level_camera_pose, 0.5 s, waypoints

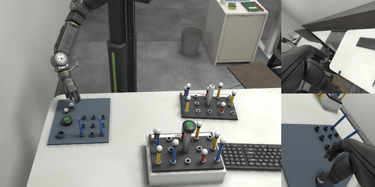R -316 898 1026, 1 100 0, 53 0 -85, 33, tips 12 17 104, 20 62 105, 5 62 105, -8 34 55, -18 33 50. L 463 343 1149, 0 100 0, -89 0 46, 81, tips 13 10 103, 18 -89 104, 3 -90 105, -11 -90 102, -24 -88 86. Base. Camera 957, 0 64 76, 100 -1 0
R421725507501600500553500415033t500500500i500500500m500500500r500500500l500500500 L616586537500600500411500546081t500500500i500500500m500500500r500500500l500500500 B500500500

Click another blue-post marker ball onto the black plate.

R414728506500600500548500412033r500500499l500500499
